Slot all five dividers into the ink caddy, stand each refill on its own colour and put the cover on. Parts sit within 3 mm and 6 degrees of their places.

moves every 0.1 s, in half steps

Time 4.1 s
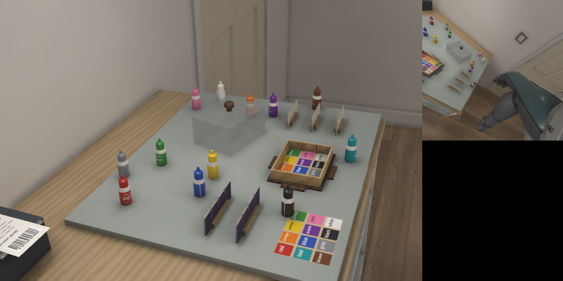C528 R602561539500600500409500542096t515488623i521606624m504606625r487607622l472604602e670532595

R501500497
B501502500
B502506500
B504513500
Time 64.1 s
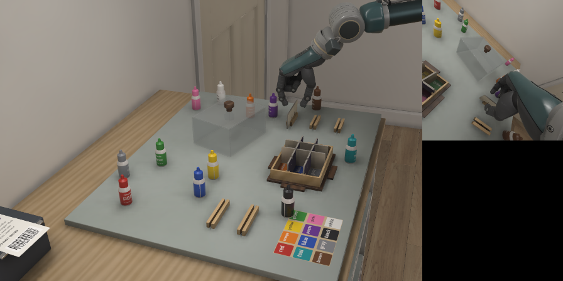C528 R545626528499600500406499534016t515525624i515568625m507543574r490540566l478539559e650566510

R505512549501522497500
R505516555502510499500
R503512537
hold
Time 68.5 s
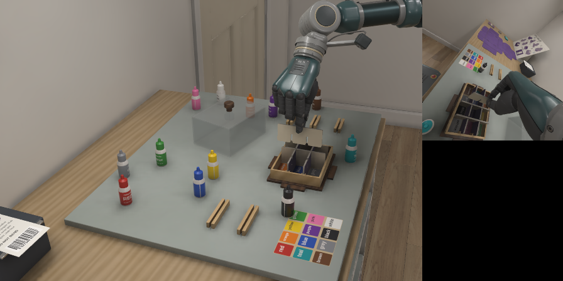C528 R539618477497600494445493417000t515538624i517550625m507545562r490543556l478542551e631569514

R495530445
R497522465
R500508487498500501500
hold
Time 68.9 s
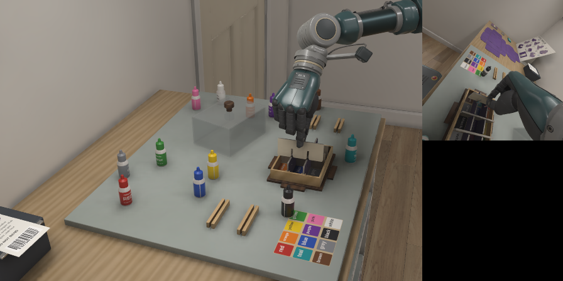C528 R538622471497600493446493416000t515538624i517550625m507545562r490543556l478542551e628571515

hold
R499496498503502501500
R499498498504502501500
R501504497
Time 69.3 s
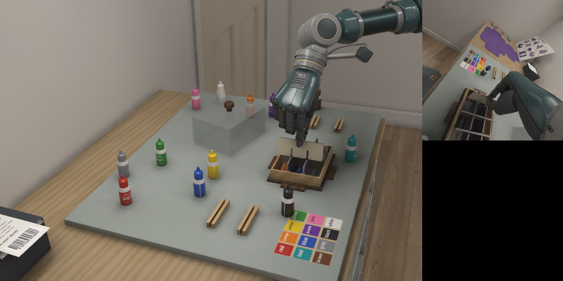C528 R538622471497600495445494417000t515538624i517550625m507545562r490543556l478542551e629571515

R501514497
R501522497
R501524497
R501522497
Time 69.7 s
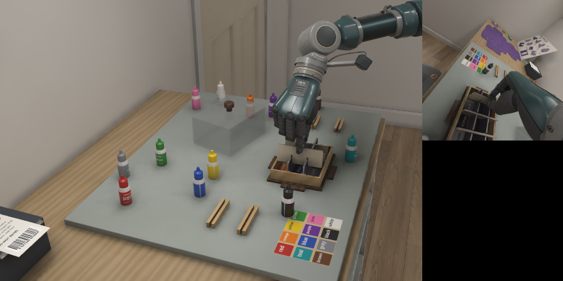C528 R538627472497600495445494417000t515538624i517550625m507545562r490543556l478542551e629572515

R501518497
R499516498
R501520497
R501520497
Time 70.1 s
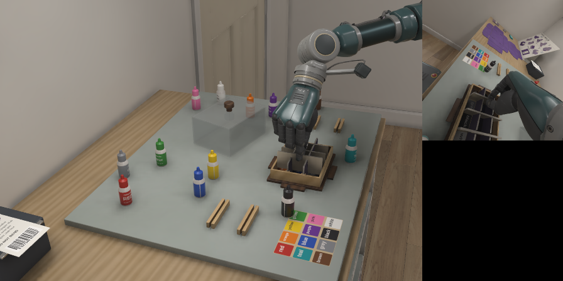C528 R538631471497600495445494416000t515538624i517550625m507545562r490543556l478542551e628573514

R501516497
R499508498
hold
R501502497
hold
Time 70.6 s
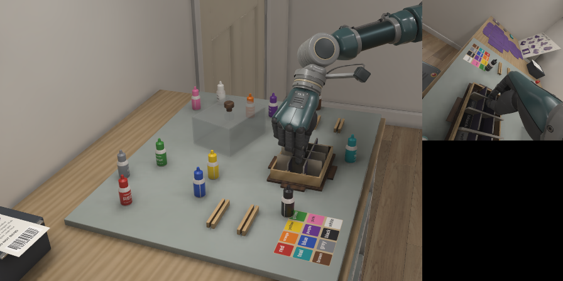C528 R538632472497600495445494417000t515538624i517550625m507545562r490543556l478542551e628574514

Rt503509497i501493498
R501502497500502500500t501503499i500498499
Rt500499500i500501500
R501502497500502500500t500499500
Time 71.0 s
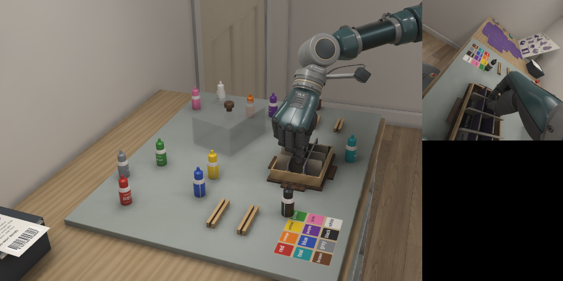C528 R538632471496600495445494417000t515535625i517550625m507545562r490543556l478542551e628574514

Rt500499500i499503501
Rt500499500i499504501
R502500499t501495500i499510501m500499502r500499501l500499501
R502496499t501489499i498518499m500499506r500500503
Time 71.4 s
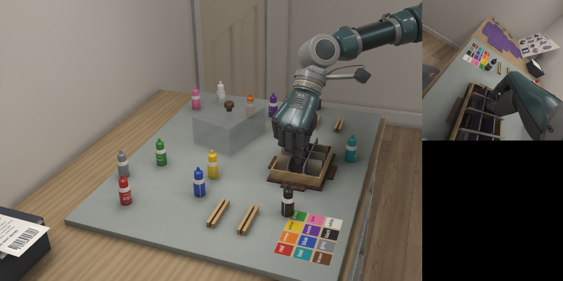C528 R538633472496600495444494417002t515532625i516554626m507544563r490543557l478541551e628574514

R501492497t500487500i498518500m500498507r500499504l501498505
R501482496t500492500m500499506r500499503l501499503
R501468496t500498500i500505499m500500502r500497504l501499503
R501456497m500500502r500498504l500499505e503480501
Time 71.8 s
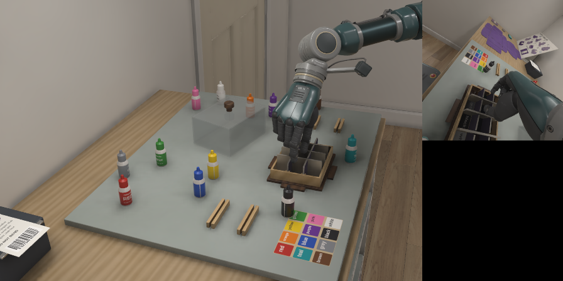C528 R538628472496600495444494417018t515523624i515569625m507543570r490541562l479540555e629573514

R501450497t500502500m500500502r500499505e503478501
R501454497e504486501
R501466497m499500502e502496499
R501480497m499500502r500500501
